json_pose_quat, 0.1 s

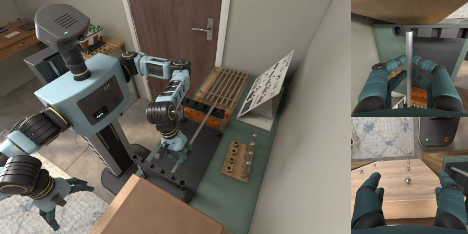R 302 -343 254, 0 0 -100, 0 100 0, 112, tips 19 -66 131, 19 66 131, -19 66 131, -19 -66 131. L 513 -18 244, 25 1 -97, -97 -6 -25, 5, tips 19 10 130, 19 -11 131, -19 -11 131, -19 11 131. Base. Camera 707 -274 835, -41 52 -75, 83 55 -7
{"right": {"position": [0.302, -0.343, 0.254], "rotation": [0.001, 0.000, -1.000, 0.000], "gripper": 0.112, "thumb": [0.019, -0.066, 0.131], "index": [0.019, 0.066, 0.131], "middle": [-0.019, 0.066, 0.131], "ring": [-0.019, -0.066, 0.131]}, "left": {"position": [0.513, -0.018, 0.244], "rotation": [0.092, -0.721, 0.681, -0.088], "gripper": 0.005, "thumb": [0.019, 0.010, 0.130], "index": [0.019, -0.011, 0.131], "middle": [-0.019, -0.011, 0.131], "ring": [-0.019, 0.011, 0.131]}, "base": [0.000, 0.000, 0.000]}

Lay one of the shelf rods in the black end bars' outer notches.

{"right": {"position": [0.302, -0.342, 0.254], "rotation": [0.000, 0.000, -1.000, 0.001]}, "left": {"position": [0.516, -0.026, 0.232], "rotation": [0.093, -0.719, 0.682, -0.094], "gripper": 0.000, "thumb": [0.019, -0.002, 0.125], "index": [0.019, 0.011, 0.119], "middle": [-0.019, 0.010, 0.119], "ring": [-0.019, -0.010, 0.120]}}
